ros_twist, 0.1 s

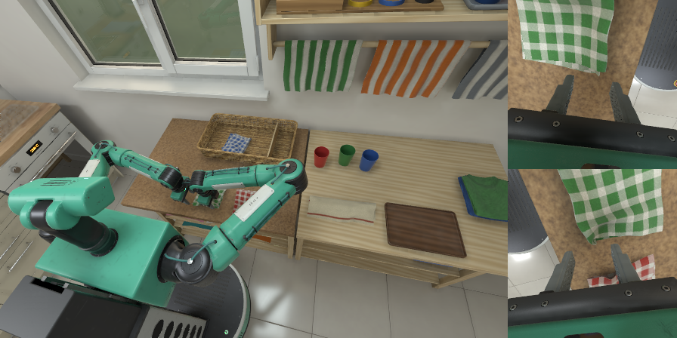R 404 -104 74, 10 1 -99, 99 -4 10, 50. L 402 25 71, 11 -1 -99, -99 3 -11, 50. Base. Camera -34 -526 1038, 55 23 -80, 25 -96 -11

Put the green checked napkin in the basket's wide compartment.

right_twist: {linear: {x: -0.014, y: -0.004, z: -0.030}, angular: {x: 0.00, y: 0.00, z: 0.00}}
right_gripper: {position: 0.050}
left_twist: {linear: {x: -0.011, y: -0.017, z: -0.025}, angular: {x: 0.00, y: 0.00, z: 0.00}}
left_gripper: {position: 0.050}
cmd_vel: {linear: {x: 0.000, y: 0.000}, angular: {z: 0.00}}
